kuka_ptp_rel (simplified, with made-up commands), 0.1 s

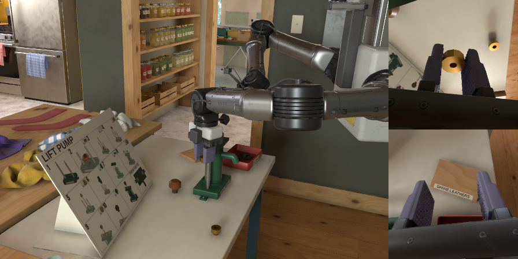R joints 112 41 -126 134 39 -86 -59, 494 -213 213, 75 -26 -62, -32 -95 0, 57. L joints 97 39 -105 98 94 -79 102, 546 195 165, 0 0 -100, -70 72 0, 27. Torso joints 304. Base. Camera 534 1226 617, 4 -94 -33, -100 -5 3

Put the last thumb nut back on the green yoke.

R: PTP_REL {A1 0.03, A2 0.03, A3 -0.01, A4 -0.05, A5 -0.01, A6 0.05, A7 -0.06}
L: PTP_REL {A1 0.73, A2 -1.62, A3 0.66, A4 -0.01, A5 0.80, A6 -0.97, A7 10.61}
L: GRIP(0.1)
